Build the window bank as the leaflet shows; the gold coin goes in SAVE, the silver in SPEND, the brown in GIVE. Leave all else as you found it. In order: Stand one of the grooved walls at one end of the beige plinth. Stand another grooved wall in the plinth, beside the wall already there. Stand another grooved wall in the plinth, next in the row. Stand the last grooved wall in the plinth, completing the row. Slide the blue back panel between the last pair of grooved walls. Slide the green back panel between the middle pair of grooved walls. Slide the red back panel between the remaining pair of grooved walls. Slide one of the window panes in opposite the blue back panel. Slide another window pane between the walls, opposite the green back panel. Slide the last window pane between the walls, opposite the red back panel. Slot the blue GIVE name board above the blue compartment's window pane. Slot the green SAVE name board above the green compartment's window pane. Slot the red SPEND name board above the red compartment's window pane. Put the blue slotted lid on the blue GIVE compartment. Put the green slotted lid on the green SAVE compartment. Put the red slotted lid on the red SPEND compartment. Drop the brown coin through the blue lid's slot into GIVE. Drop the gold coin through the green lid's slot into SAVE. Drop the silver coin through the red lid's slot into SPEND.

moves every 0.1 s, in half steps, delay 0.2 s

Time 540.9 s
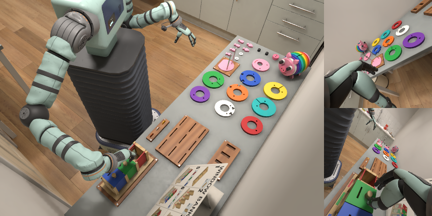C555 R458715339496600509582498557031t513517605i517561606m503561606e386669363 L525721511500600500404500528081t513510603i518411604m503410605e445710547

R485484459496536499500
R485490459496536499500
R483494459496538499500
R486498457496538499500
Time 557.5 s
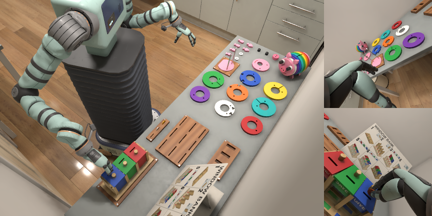C555 R444718332515598487575480437000t513534605i518545605m504544606e362682397 L525721511500600500404500528081t513510603i518411604m503410605e445710547

R500500502500494500500
R500502502498488500500
R498500501498488500500
R498500501500490498500
R500500502500494498500
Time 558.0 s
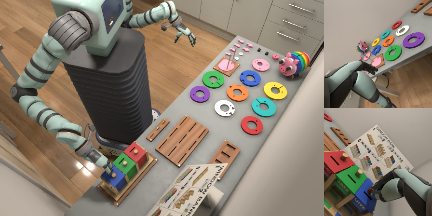C555 R444719333516598487578480441000t513534605i518545605m504544606e361680397 L525721511500600500404500528081t513510603i518411604m503410605e445710547

R502502500
R502502500
R501502502
R501504502
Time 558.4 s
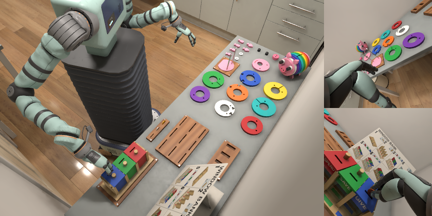C555 R443720333518598488581479445000t513534605i518545605m504544606e360678395 L525721511500600500404500528081t513510603i518411604m503410605e445710547

R502502500
hold
R501498502
hold
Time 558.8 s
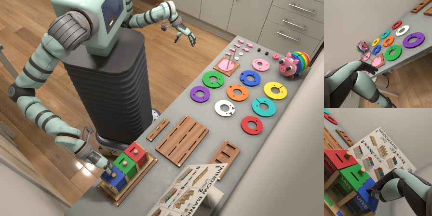C555 R443721332518598488580479445000t513534605i518545605m504544606e360679396 L525721511500600500404500528081t513510603i518411604m503410605e445710547

hold
Rt500506498i500496499
R502494500t500502499i500499499m500499499
Rt500499500i500501500m500501500
Rt500499500m500502500
Rt500498500i500502500m500502500
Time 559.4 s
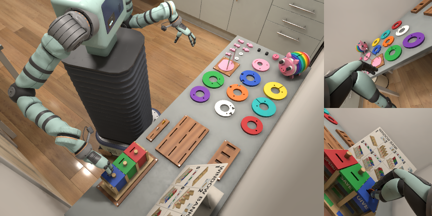C555 R443721332518598488581479445000t513534605i518546605m504544606e360679396 L525721511500600500404500528081t513510603i518411604m503410605e445710547

Rt500498500i500503500m500503500
Rt500495500i500505500m500505500
Rt500496500i500503500
hold
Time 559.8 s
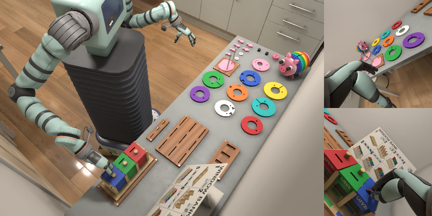C555 R444721332518598488581479445003t513532605i518548605m504547606e360679395 L525721511500600500404500528081t513510603i518411604m503410605e445710547

hold
R500480502t500499500i500501500
R503462505500500502500
R512452517501502502500
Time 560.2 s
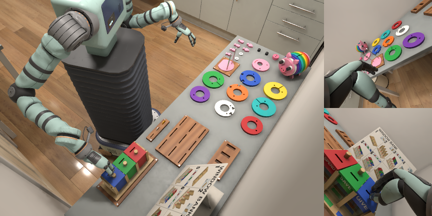C555 R444721332518598488581479445010t513528605i518551605m504551606e360679395 L525721511500600500404500528081t513510603i518411604m503410605e445710547

R527448533503502505500
R544460554504502507500
R557478572506504508500e528524486
R561496579508504508500e540538489
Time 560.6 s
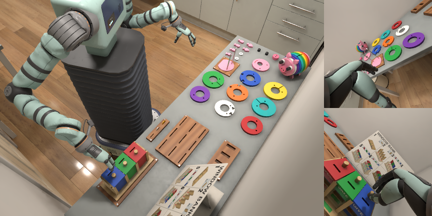C555 R446712336515598489581481444011t513527605i518552605m504551606e359676393 L525721511500600500404500528081t513510603i518411604m503410605e445710547

R563510579508504508500
R561516579506504508500
R559518578505502505500
R559518578505502505500
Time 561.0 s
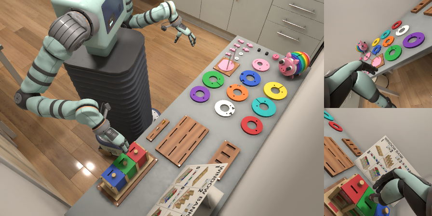C555 R459711353509599494580489440011t513527605i518552605m504551606e368683391 L525721511500600500404500528081t513510603i518411604m503410605e445710547

R560518581e569556521
R559520580503500503500
R557520580503502503500
R557524580503502503500
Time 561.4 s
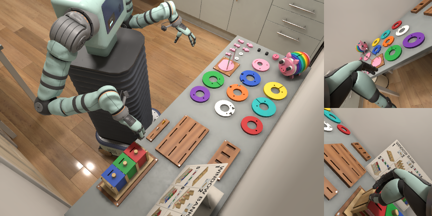C555 R472716370505600496579494438011t513527605i518552605m504551606e381695393 L525721511500600500404500528081t513510603i518411604m503410605e445710547

R557530578503500503500
R554536575503500503500
R551544570e545520534
R543558560502500500500e532512520
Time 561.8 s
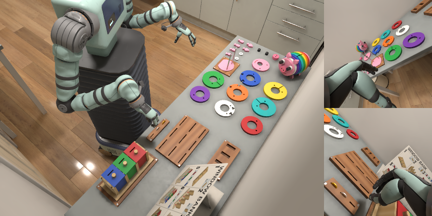C555 R485722388502600498578497437011t513527605i518552605m504551606e396705402 L525721511500600500404500528081t513510603i518411604m503410605e445710547

R534570547503502503500e522506512
R520570530
R507564512
R501548502
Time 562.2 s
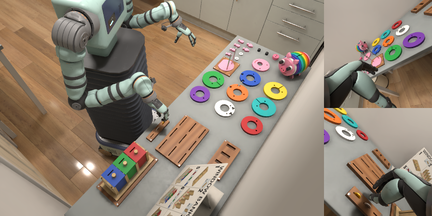C555 R495735401500600499577500437011t513527605i518552605m504551606e405708408 L525721511500600500404500528081t513510603i518411604m503410605e445710547

R498530500
R498512500
hold
hold
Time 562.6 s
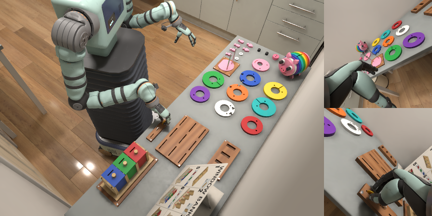C555 R496747403500600500577500436011t513527605i518552605m504551606e404708407 L525721511500600500404500528081t513510603i518411604m503410605e445710547

hold
hold
R498498500
hold
R498498500
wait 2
R500500500t500504500i500498500m500496500
Rt500506500i500495500m500494500
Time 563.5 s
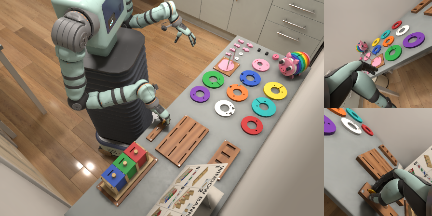C555 R496747403500600500577500437011t513527605i518552605m504551606e404708407 L525721511500600500404500528081t513510603i518411604m503410605e445710547

Rt500506500m500494500
R498498500t500506500i500495500m500494499
Rt500505500i500495500
Rt500501499i500495500m500499499
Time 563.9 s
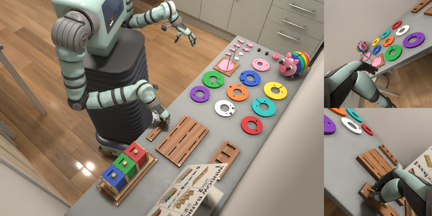C555 R496748403500600500577500437001t513533605i518548605m504546606e404708407 L525721511500600500404500528081t513510603i518411604m503410605e445710547

Rt500505498i500498499m500498499
Rt500510496i499496497m500496498
hold
R500494500t501510497
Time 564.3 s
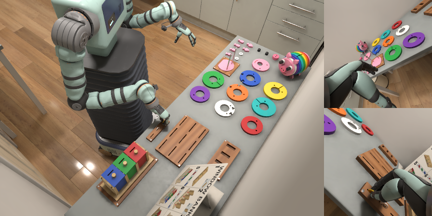C555 R496748403500600500577500437000t513533605i518545606m504545606e404708407 L525721511500600500404500528081t513510603i518411604m503410605e445710547

R500478500t501509497
R497460497
R487446485498500500500e491498494
R475436469499500498500
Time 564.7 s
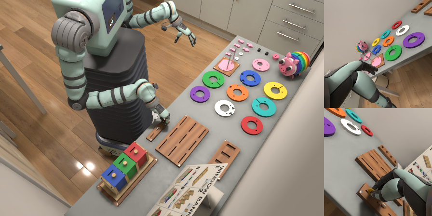C555 R496745403500600500577500437000t513535605i517546605m503545606e404708407 L525721511500600500404500528081t513510603i518411604m503410605e445710547

R462434452499500498500
R455438440
R449444432498500500500e456476460
R447450429
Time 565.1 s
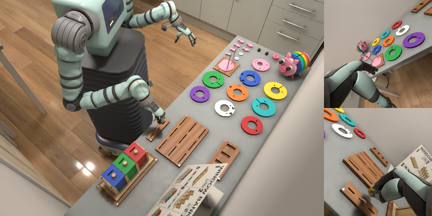C555 R489731394501600499577499437000t513535604i517546605m503545606e400707405 L525721511500600500404500528081t513510603i518411604m503410605e445710547

R447454429498500500500
R448454427499500498500
R448456427497500497500
R446460427495500497500
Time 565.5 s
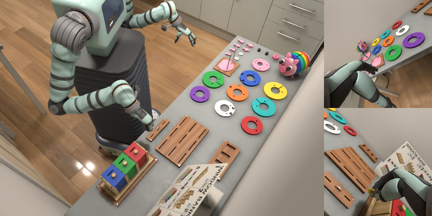C555 R478721378502600499578497437000t513535604i517546605m503545606e389700396 L525721511500600500404500528081t513510603i518411604m503410605e445710547

R444464426495500495500
R442470424494500492500
R442482424490500491500
R444494426488502489500
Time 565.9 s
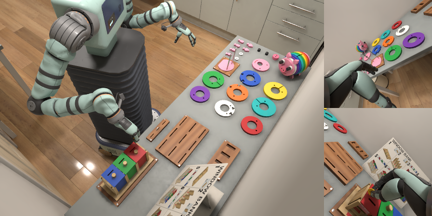C555 R465712361506600496578493437000t513535604i517546605m503545606e375689389 L525721511500600500404500528081t513510603i518411604m503410605e445710547

R453514441490502489500
R467530459492500492500
R482530479495500495500
R495524495
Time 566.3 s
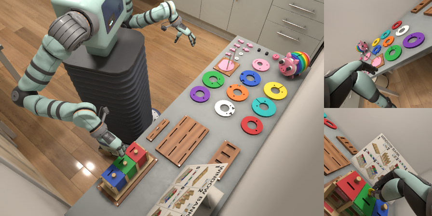C555 R454714346514598489576482438000t513535604i517546605m503545606e363681393 L525721511500600500404500528081t513510603i518411604m503410605e445710547

R501514502
hold
hold
hold
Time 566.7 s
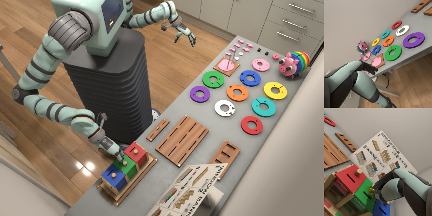C555 R453719344516598488576480438000t513535604i517546605m503545606e362682396 L525721511500600500404500528081t513510603i518411604m503410605e445710547

hold
hold
R502496500
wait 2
Rt500508497m500495497
hold
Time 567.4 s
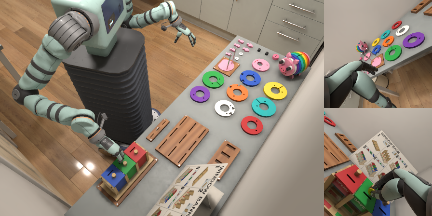C555 R453718344515598488576480438000t513535604i517546605m503545606e362682396 L525721511500600500404500528081t513510603i518411604m503410605e445710547

hold
R500500500500492502500
R500502500501484502500
R500502500503484503500
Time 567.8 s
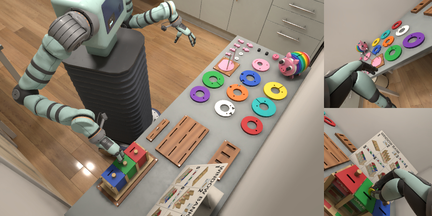C555 R453718344516598488576480438000t513535604i517546605m503544605e362682396 L525721511500600500404500528081t513510603i518411604m503410605e445710547

R500500500503488503500
R500502500
R501502502500498500500
R501502502500498500500
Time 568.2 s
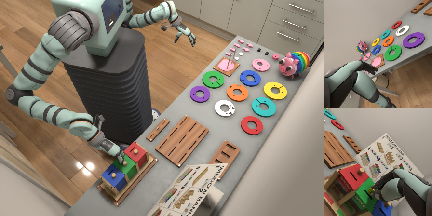C555 R453719344514599491583483446000t513535604i517546605m503544605e361676391 L525721511500600500404500528081t513510603i518411604m503410605e445710547

R502502500
R502502500
R502502500
hold
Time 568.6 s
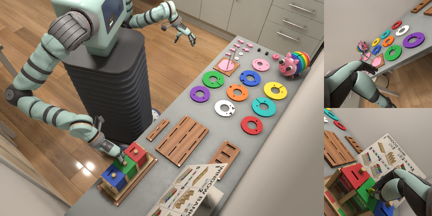C555 R453721344515599492584483448000t513535604i517546605m503544605e361676390 L525721511500600500404500528081t513510603i518411604m503410605e445710547

R500498502t499508497m501496499
hold
hold
R501496502t499506498i500496499m500497498
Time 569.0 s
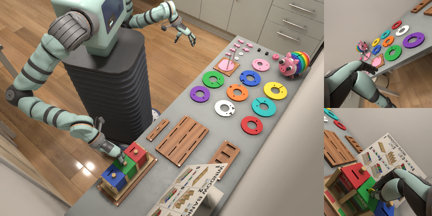C555 R453721344515599492584483448000t513535604i517546605m503544605e361676391 L525721511500600500404500528081t513510603i518411604m503410605e445710547

R501494502t500502499i500499499m500499499
Rt500499500i500501500m500501500
Rt500499500i500502500m500501500
Rt500498500i500502500m500502500
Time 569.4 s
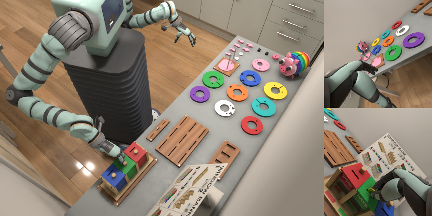C555 R453721344515599492584483448000t513534604i518546605m503545606e361676391 L525721511500600500404500528081t513510603i518411604m503410605e445710547

Rt500498500i500503500m500503500
Rt500496500i500504500m500504500
Ri500502500m500504500
Rt500497500
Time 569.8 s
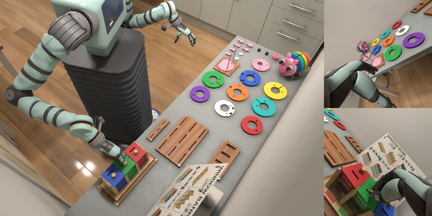C555 R453721344515599492584483448003t513532605i518549605m504547606e361676391 L525721511500600500404500528081t513510603i518411604m503410605e445710547

hold
hold
R502480500t500499500i500501501m500501500
R501462502t500499500
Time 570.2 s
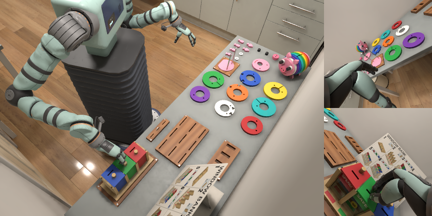C555 R453721344515599492584483448009t512528605i518551605m504551606e361676391 L525721511500600500404500528081t513510603i518411604m503410605e445710547

R509454515501502502500
R521454530
R537464552503504505500
R550480572504506507500
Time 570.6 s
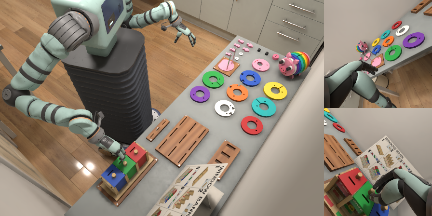C555 R454714346514599492583484447011t512528605i518552606m503551606e360673389 L525721511500600500404500528081t513510603i518411604m503410605e445710547

R558502576506508508500
R558520576506508510500e563562497
R556530575504506507500e569566511
R556532575505504505500e569564521
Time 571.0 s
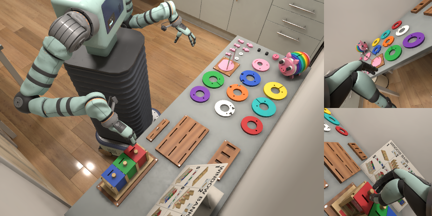C555 R465712361508600495581491442011t512527605i518552606m503551606e368680386 L525721511500600500404500528081t513510603i518411604m503410605e445710547

R554534575505504505500
R552536573505504505500
R552542573503502505500
R549548570503502503500
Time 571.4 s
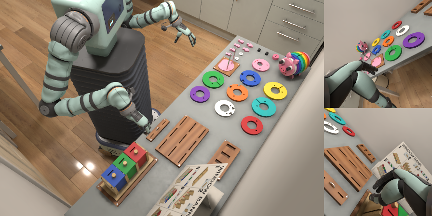C555 R477720378503600498579496439011t512527605i518552606m503551606e384695390 L525721511500600500404500528081t513510603i518411604m503410605e445710547

R540562557503502503500
R530572545501502502500e524514520
R518570527e511504505
R505562512
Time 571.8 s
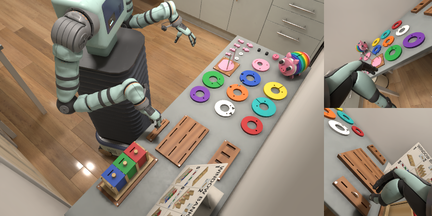C555 R487733392500600499578500437011t512527605i518552606m503551606e395704400 L525721511500600500404500528081t513510603i518411604m503410605e445710547

R500546502
R498528500
R500512500
R500502500
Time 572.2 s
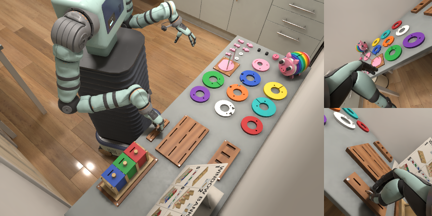C555 R489746394500600500577500437011t512527605i518552606m503551606e397704400 L525721511500600500404500528081t513510603i518411604m503410605e445710547

hold
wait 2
R500498502t500503500i500495500m500496500
R500500502t500505500i500493500m500494500
R498500500t500505500i500493499m500494499
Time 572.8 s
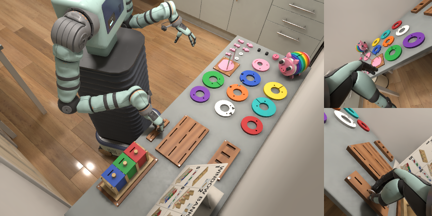C555 R489747394500600500578500437011t512527605i518552606m503551606e396704400 L525721511500600500404500528081t513510603i518411604m503410605e445710547

Rt500505500i500493499m500494499
R500498500t500505500m500495500
Rt500502499i500498499m500499500
Rt501507497i500496498m500500499
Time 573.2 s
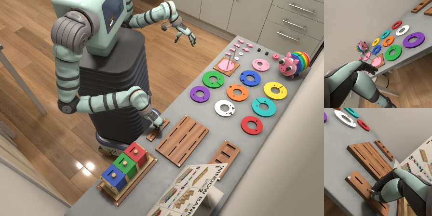C555 R489748394500600500578500437000t512532605i518544606m503545605e396704400 L525721511500600500404500528081t513510603i518411604m503410605e445710547

Rt501509496i499495497m500499498
Ri499495498
R500494502i499494498m500497499
R498478501
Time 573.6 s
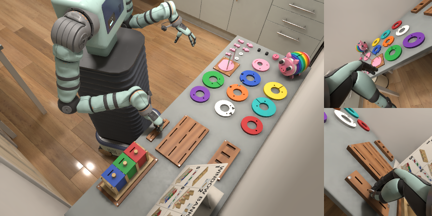C555 R489748394500600500578500437000t513533604i518544605m503545605e396704400 L525721511500600500404500528081t513510603i518411604m503410605e445710547

R499460498
R495440486499502498500
R488422472497502495500e491492485
R479418458495500495500e484486473
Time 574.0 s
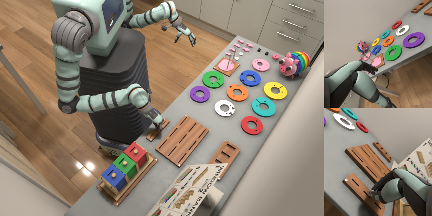C555 R488742393500600500577500437000t512533604i517544605m503544605e396704401 L525721511500600500404500528081t513510603i518411604m503410605e445710547

R472422448495500495500e477482470
R467428442495502495500e471474468
R462434437495502495500e463468466
R457442434493502494500e451460465
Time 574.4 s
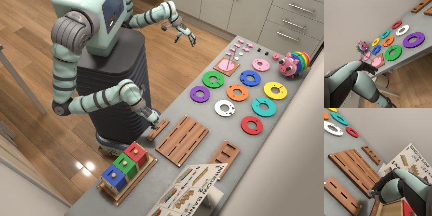C555 R483725383505600497577494436000t512533604i517544605m503544605e392702396 L525721511500600500404500528081t513510603i518411604m503410605e445711547

R452452435491502494500
R446464433494502492500
R442482432494502492500
R450506444492502492500
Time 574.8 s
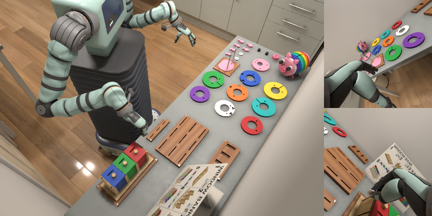C555 R474713368509599492576488436000t512533604i517544605m503544605e382693389 L525721511500600500404500528081t513510603i518411604m503410605e445710547

R462526460493502494500
R481528479495502497500
R493522494
R500512502
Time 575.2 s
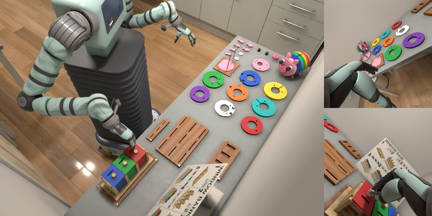C555 R464716357514598488574481436000t512533604i517544605m503544605e368684390 L525721511500600500404500528081t513510603i518411604m503410605e445710547

hold
Rm501496498
hold
R500498502
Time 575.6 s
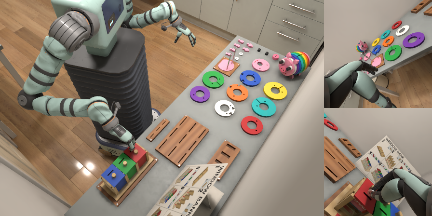C555 R463718357515598487574480435000t512533604i517544605m503544605e367684393 L525721511500600500404500528081t513510603i518411604m503410605e445710547

R498502501495504495500
R498504501492508490500
R500502502
R500502502
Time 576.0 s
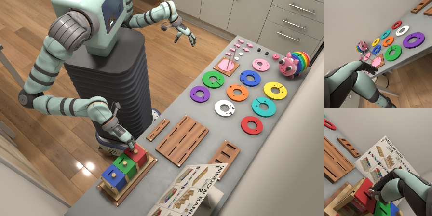C555 R463719357517597484572477434000t512533604i517543605m504544605e367685395 L525721511500600500404500528081t513510603i518411604m503410605e445710547

R502504500
R502504500
R502504500
R502502500
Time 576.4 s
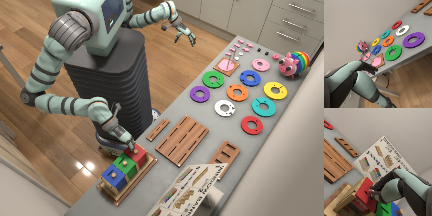C555 R463720357519597483570475434000t512533604i517543605m504544605e367687398 L525721511500600500404500528081t513510603i518411604m503410605e445710547

hold
R500498502
hold
hold
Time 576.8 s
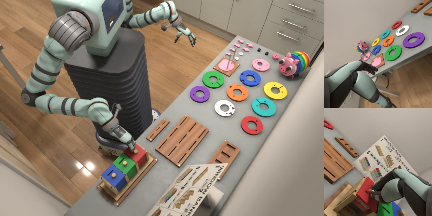C555 R463721356519597483570475434000t512533604i517543605m504544605e367687398 L525721511500600500404500528081t513510603i518411604m503410605e445710547

R500496500t501506499i500496499m500498499
Rt500502500i500499500m500499500
R502496500t500499500i500501500m500501500
Rm500501500
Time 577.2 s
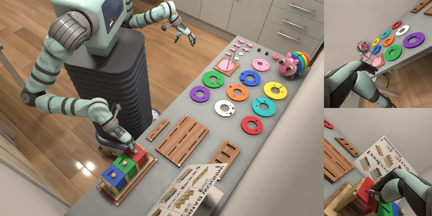C555 R463721356519597483570475434000t512533604i518544606m504544605e367687398 L525721511500600500404500528081t513510603i518411604m503410605e445710547

Rt500498499i500502499m500502499
R500496502t500498500i500503500m500503500
Rt500496500i500504500m500504500
Rt500498500i500505500m500504500
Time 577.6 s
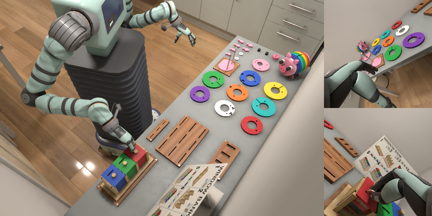C555 R463721356519597483570475434002t512531604i518545605m504546605e367687398 L525721511500600500404500528081t513510603i518411604m503410605e445710547

hold
hold
R501478502t500497500i500504500m500504500
R502456500t500491500i500509500m500509500
